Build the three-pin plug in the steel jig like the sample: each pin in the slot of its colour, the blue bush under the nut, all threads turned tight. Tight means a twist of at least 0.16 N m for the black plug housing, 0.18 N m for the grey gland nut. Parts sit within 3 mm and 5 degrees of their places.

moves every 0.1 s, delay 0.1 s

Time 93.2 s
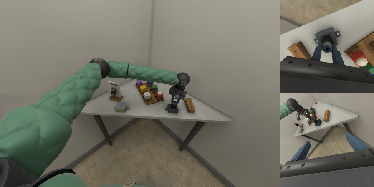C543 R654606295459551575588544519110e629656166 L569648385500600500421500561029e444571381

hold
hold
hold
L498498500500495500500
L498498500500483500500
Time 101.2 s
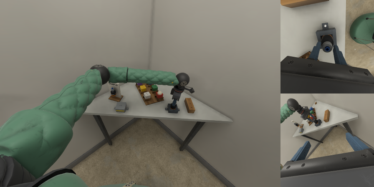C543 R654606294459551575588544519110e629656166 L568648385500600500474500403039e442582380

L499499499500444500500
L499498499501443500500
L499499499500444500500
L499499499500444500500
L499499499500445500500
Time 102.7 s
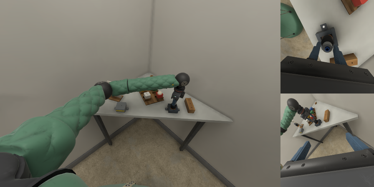C543 R654606295459551575588544519110e629656166 L569648385500600500553500585031e443605372

hold
hold
L499499499501511500500
L499499499501524500492
L499499499500538500500
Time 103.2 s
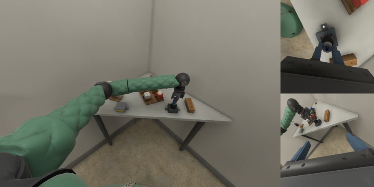C543 R654606295459551575588544519110e629656166 L569648385500600500566500575029e443603373

L499499500500549500500
L499499499500554500500
L499499499500555500500
L499499499500556499500
L499499499500555499500
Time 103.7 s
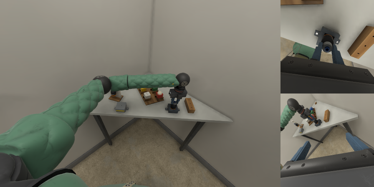C543 R654606295459551575588544519110e629656166 L569648385500600500599500488029e443594376

L499499499500556500500
L499499499500556500500
L499499499500555499500
L499499499500555499500
L499499499500556500500
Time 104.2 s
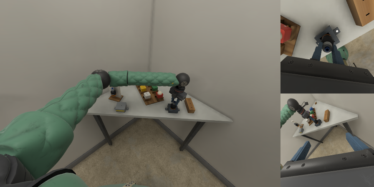C543 R654606295459551575588544519110e629656166 L569649385500600500540500409029e443586379

L499499499500555500500
L499499499500556500500
L498499499500554500500
L498499499499555500500
L499499499500555500500
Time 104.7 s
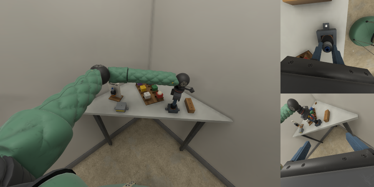C543 R654606295459551575588544519110e629656166 L569649385500600500443500418029e443579380

L499499499500556500500
L499499499500555501500
L499499499500554501500
L498499499500550500500
L498499499500546500500
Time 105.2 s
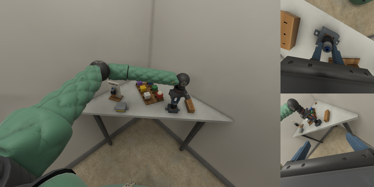C543 R654606294459551575588544519110e629656166 L569649385500600500400500505029e443574381

L498499499500538500500
L499499499500532501500
L499499499500527501500
L499499499500522500500
L499499500500514500500
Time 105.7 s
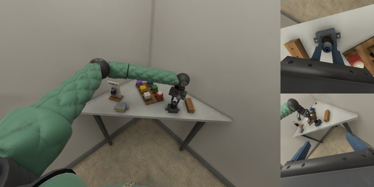C543 R654606294459551575588544519110e629656166 L569649385500600500418500557029e444572381

hold
hold
hold
L499499499500501500510
hold
hold
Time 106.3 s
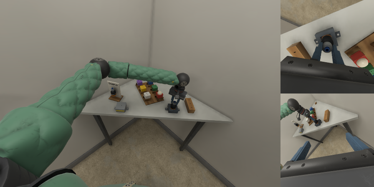C543 R654606295459551575588544519110e629656166 L569649385500600500421500561037e444571381

hold
L499497499
L498493499
L498487499
L497477499501500499500
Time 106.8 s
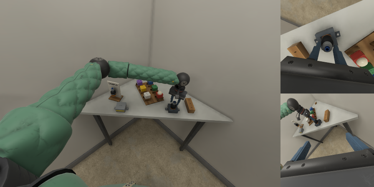C543 R653606294459551575588544519110e629656166 L568646385500600500421500561039e444570382

L495468499502500498500
L485463498506500494500
L474463497511500490500
L462466496516500486500
L457471496518500484500
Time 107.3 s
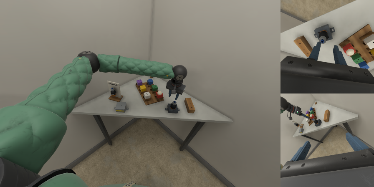C543 R653606294459551575588544519110e629656166 L558629384514598516421501561039e425561381

L460476495517500485500
L469482495513500488500
L478488497510500491500
L486493498506500494500
hold
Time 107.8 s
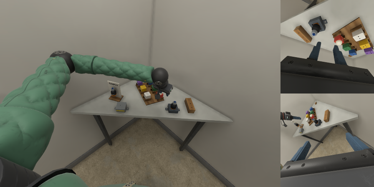C543 R654606295459551575588544519110e630656167 L544620383533587537422504562039e401560376

L497498500
hold
hold
hold
hold
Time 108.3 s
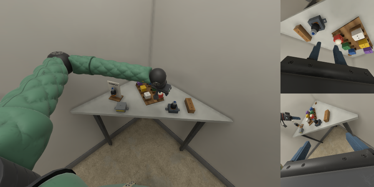C543 R654606295459551575588544519110e629656166 L543620383533587537422504562039e400560376

hold
hold
hold
hold
hold
